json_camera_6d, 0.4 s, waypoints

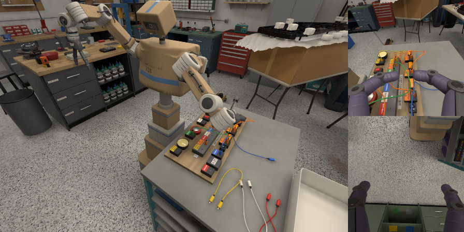R -554 -306 942, -2 81 59, 80 37 -48, 126, tips 0 -74 146, 0 74 147. L 286 -15 754, 49 -12 87, 82 40 -41, 22, tips 0 20 130, 0 -19 131. Base. Camera 1551, 0 -80 -60
{"right": {"position": [-0.554, -0.306, 0.942], "rotation": [0.602, -0.460, 0.653, 0.799, 0.366, -0.478], "gripper": 0.126, "thumb": [0.000, -0.074, 0.146], "index": [0.000, 0.074, 0.147]}, "left": {"position": [0.286, -0.015, 0.754], "rotation": [0.295, -0.911, -0.289, 0.822, 0.396, -0.408], "gripper": 0.022, "thumb": [0.000, 0.020, 0.130], "index": [0.000, -0.019, 0.131]}, "base": [0.000, 0.000, 0.000]}

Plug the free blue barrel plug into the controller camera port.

{"right": {"position": [-0.555, -0.304, 0.942], "rotation": [0.602, -0.462, 0.652, 0.798, 0.365, -0.479], "gripper": 0.126, "thumb": [0.000, -0.074, 0.146], "index": [0.000, 0.074, 0.147]}, "left": {"position": [0.285, -0.014, 0.753], "rotation": [0.294, -0.910, -0.293, 0.822, 0.397, -0.408], "gripper": 0.022, "thumb": [0.000, 0.020, 0.130], "index": [0.000, -0.019, 0.131]}, "base": [-0.090, -0.008, -0.001]}
